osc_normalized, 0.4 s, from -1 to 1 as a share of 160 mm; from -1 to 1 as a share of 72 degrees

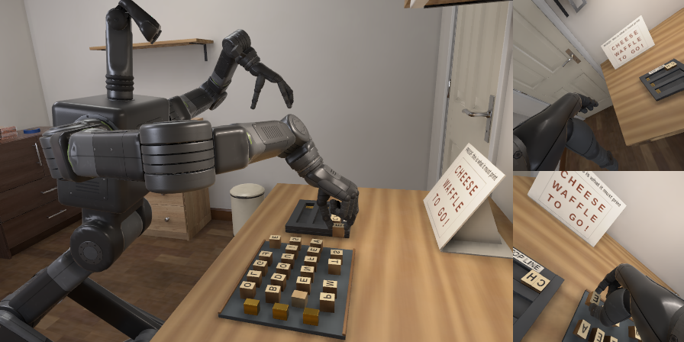R 571 -126 70, 1 0 -100, 98 -18 1, 9, tips 15 30 124, 15 63 125, 7 44 68, -9 40 60, -21 40 55. L 390 319 283, 0 0 -100, -100 0 0, 96, tips 15 12 123, 21 -106 124, 4 -106 125, -13 -107 122, -28 -104 102. Base. Camera 508 -850 406, -14 95 -28, 99 14 -5

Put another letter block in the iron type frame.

[0.030, 0.498, 0.017, 0.000, 0.000, 0.000, 1.00, -0.007, -0.046, 0.020, -0.013, 0.051, 0.025, 0.001, 0.001, -0.023, 0.000, 0.005, -0.009, -0.003, 0.007, -0.017, 0.001, 0.004, -0.001, 0.000, 0.000, 0.000, -1.00, 0.000, 0.000, 0.000, 0.000, 0.000, 0.000, 0.000, 0.000, 0.000, 0.000, 0.000, 0.000, 0.000, 0.000, 0.000, 0.000, 0.000, 0.000]
